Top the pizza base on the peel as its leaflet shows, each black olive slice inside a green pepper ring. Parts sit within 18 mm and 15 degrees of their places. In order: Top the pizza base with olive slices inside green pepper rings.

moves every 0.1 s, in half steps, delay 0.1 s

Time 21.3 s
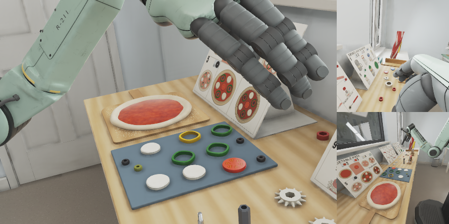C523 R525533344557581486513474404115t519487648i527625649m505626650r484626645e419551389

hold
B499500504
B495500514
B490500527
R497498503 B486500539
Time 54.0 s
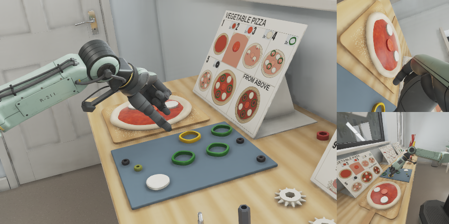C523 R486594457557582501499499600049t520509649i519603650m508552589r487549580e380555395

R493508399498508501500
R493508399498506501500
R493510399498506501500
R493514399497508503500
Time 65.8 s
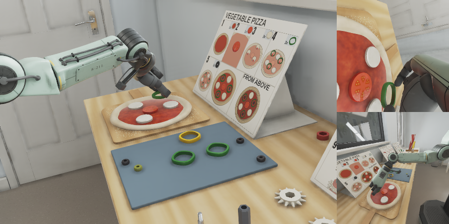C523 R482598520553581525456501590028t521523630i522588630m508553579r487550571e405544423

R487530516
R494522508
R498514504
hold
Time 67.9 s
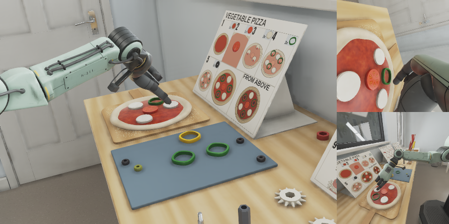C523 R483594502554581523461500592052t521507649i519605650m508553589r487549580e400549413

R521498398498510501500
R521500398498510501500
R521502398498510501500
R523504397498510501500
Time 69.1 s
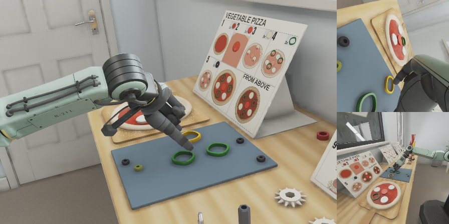C523 R496597436555582512480499598053t520507649i519605650m508553589r487549580e389554392

R505514478498502501500
R502504493
hold
hold
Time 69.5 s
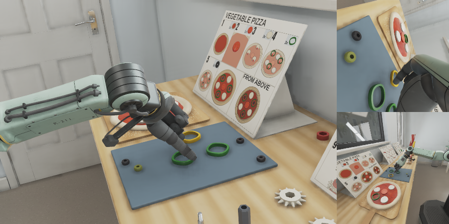C523 R497600432555583511481500598053t520507649i519605650m508553589r487549580e390554391

R502516496t500502500i500499500
R502532490t500504499i500496498
R501534492t500507495i500492493
R502526496t501510487i501491487
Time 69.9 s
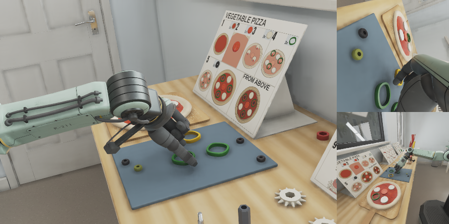C523 R497604431555583511481500598048t520510648i519601649m508553589r487549580e390554391

R500516500t502511482i502491484
R498510501t503509486i502492488
Rt502508493i502491494
Rt501507498i501496499
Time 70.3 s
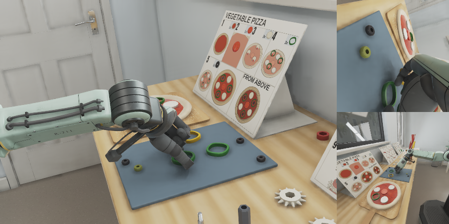C523 R497607431555583511481500598029t522523630i522589631m508553589r487549580e390554391

Rt500501499i500500499
Rt500503498i501497498m500500498r500500498
Rm500500496r500500496
Rt500504499i501495499
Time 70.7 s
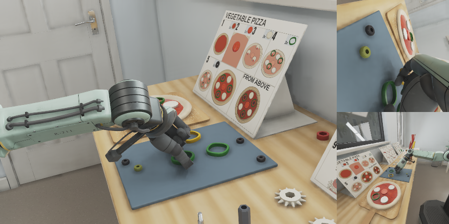C523 R497607431555583511481500598028t522524629i522589631m508553588r487549578e390554391

R500498500m500500496r500500496
R500492500m500500496r500500497
R498484501m500500496r500500497
R493472511m500500496r500501497
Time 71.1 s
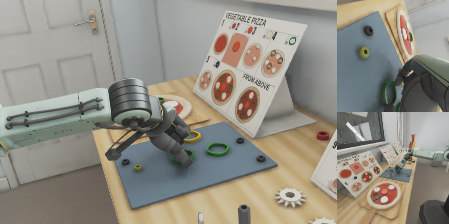C523 R497606431555583511481500598028t522524629i522589631m508553583r487549573e390554391

R488466523
R478464539
R469468556r499501499
R462474572
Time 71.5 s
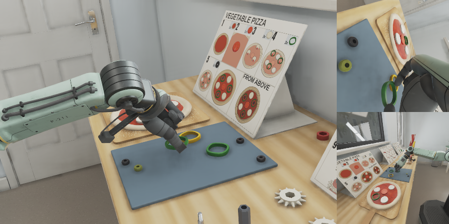C523 R493599437555583511481500598028t522524629i522589631m508553580r487550571e388554392

R456478584
R449484591
R447490595502500499500
R447494595
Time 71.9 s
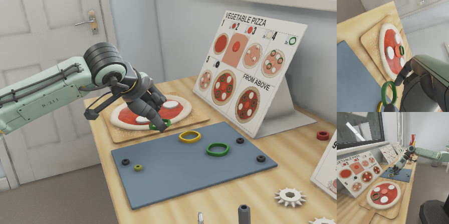C523 R483594456555583510481501598028t522524629i522589631m508553580r486550570e382555394

R447498595
R448502597
R448506597
R450510592
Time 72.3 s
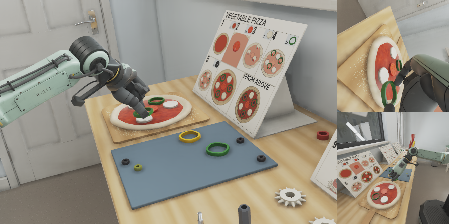C523 R471594478556583510482501598028t522524629i522589631m508553580r486550570e379555396

R452516588
R457522579
R465526564
R476530546
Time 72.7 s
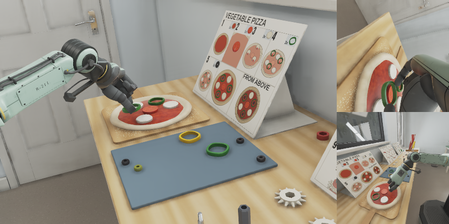C523 R461598496556583510482501598028t522524629i522589631m508553580r486550570e379555400

R485534531
R492530515
R498520504
R500510500
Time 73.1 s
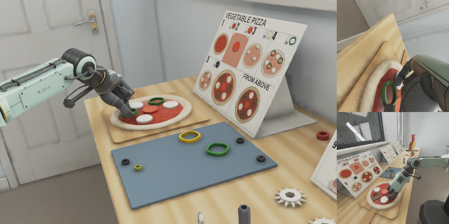C523 R458605502556583510481500598028t522524629i522589631m508553580r486550570e380555402

hold
R500500500502500499500
R500500500
hold
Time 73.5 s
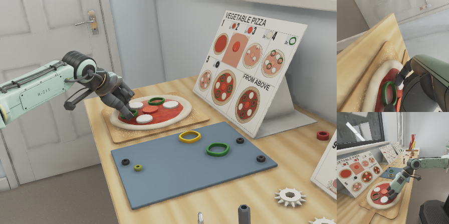C523 R458606502556582511481500598028t522524629i522589631m508553580r486550570e380555402

Rt500502499i500496499
Rt500501500i500499500
R500498500t500499500i500501500
hold
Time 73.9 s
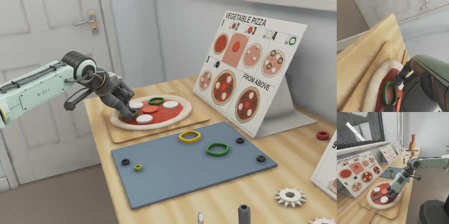C523 R458606502556582511481500598028t522524629i522589631m508553580r486550570e380555402

R500498500t500498500
R502492499t499496504i499503505m500500504r500499503
R503484497t495493510i498505509m500500507r500499506
R509474489t496492514i498509514m500500507r500499506
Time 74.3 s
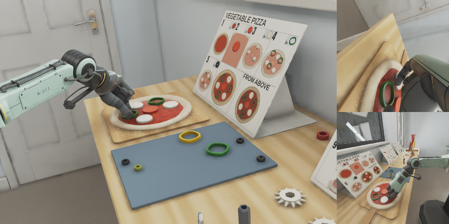C523 R459604502556582511481500598033t521520632i521592634m508552582r486550572e380555402

R519466476t499493513i498509513m500500505r501499505
R533464462500502500500t502492509i500506508m500500503r501499504
R547468450500504500500i500505503m500500502
R561476435500506500500t502497501i500503501r500500501
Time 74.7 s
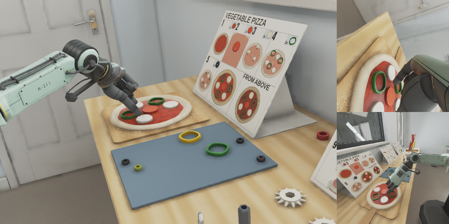C523 R464597496556582511482499598049t519509648i519603649m508552589r487548579e380555401

R568482426t501498500
R572488421497506500500
R573494419497506500500t499499500
R575498421499506498500
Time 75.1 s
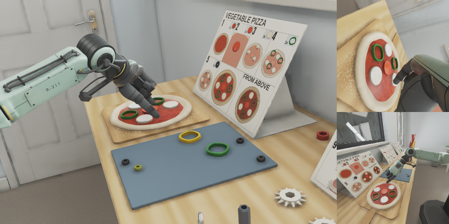C523 R479593479556582509486500599053t521507648i519606650m508552589r487548579e383555399

R575500421499506498500
R573502419499506498500
R572506421500506500500
R572508421500508500500
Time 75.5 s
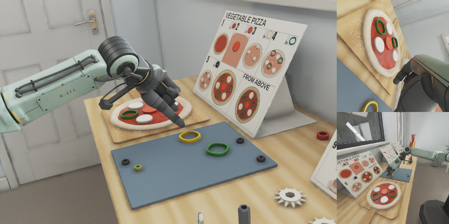C523 R496594461557582507489499599053t520507648i519606650m508552589r487548579e389554398

R572510421
R570512425499506498500
R564516430
R547520447497504500500
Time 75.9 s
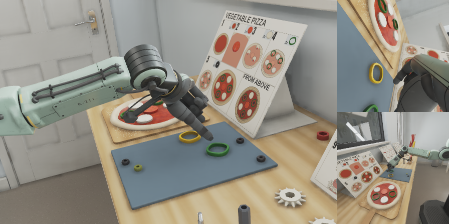C523 R511596444557582505493499600053t520507648i519606650m508552589r487548579e399551396

R531520466
R514512483
R503504495
hold
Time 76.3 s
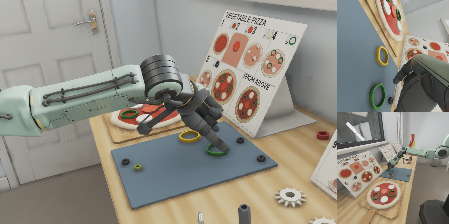C523 R517600437557582503495500600053t520507648i519606650m508552589r487548579e405550394

hold
R503516497t500504500i500496500
R506532495t500507495i500493496
R503534495t501511487i501490490
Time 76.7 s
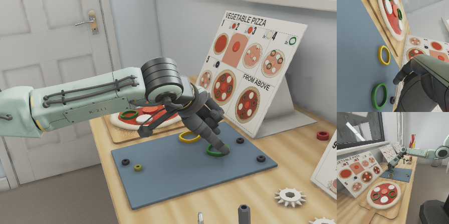C523 R517602436557582503495500600050t520509648i519603650m508552589r487548579e405549394

R500526497t502511481i502491485
R500516500t502508486i502492485
R500508500t501507493i502492491
Rt500503498i499501501
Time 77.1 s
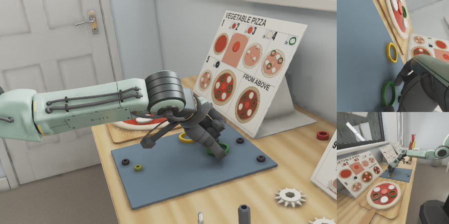C523 R518607436558582503495500600029t522523630i522590632m508552589r487548579e406549394

R500500500t500505499i500500502m500500498r500500498
Ri500499501m500500496r500500496
hold
Rm500500496r500500496
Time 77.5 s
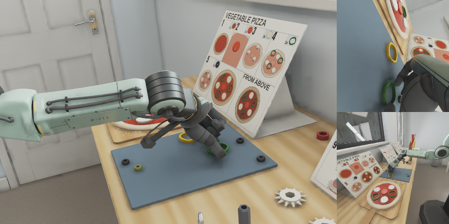C523 R518607436558582503495500600027t522526629i521590633m508552586r487548576e406549394

Rm500500496r500500497
R498500501m500500496r500500497
R498492501m500500496r500501497
R500484503
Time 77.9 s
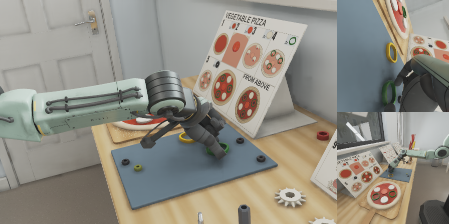C523 R518607436557582503495500600026t522526629i521590633m508553581r487548572e406549394

R496472508
R490464519m500501499r500501499
R481462537
R474466553
